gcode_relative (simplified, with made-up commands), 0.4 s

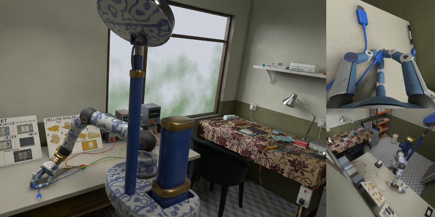R 422 455 19, -36 78 -51, 69 59 43, 16, tips 0 -18 145, 12 7 144, -14 9 145. Base. Camera -876 666 818, 75 -61 -26, -61 -79 9

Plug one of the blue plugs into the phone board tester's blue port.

G91 G1 X-0.6 Y0.1 Z21.1 A0.0 B0.0 C0.0 S0.9
M100 (index) 1.0 1.0 0.1
M100 (middle) 1.3 -0.5 -0.8
